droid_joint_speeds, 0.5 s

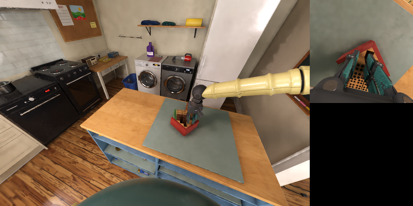R joints 121 32 50 115 106 60 -117, 659 -96 142, 1 0 -100, -11 99 0, 24. Torso joints 701. Base. Camera 132 21 699, 74 20 -65, 26 -97 0

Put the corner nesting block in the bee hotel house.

[-0.08, -0.02, -0.05, -0.01, -0.09, -0.07, 0.04, 1.00, 0.000, 0.000, 0.000, 0.000]
